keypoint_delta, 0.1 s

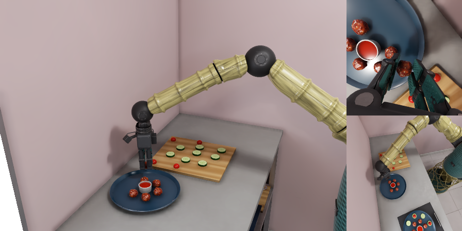R -122 776 1265, 2 100 1, -3 0 100, 30. Base. Camera 1659, 0 41 91, 100 1 0

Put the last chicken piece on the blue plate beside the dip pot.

R473503462497500505499500496 B500500500
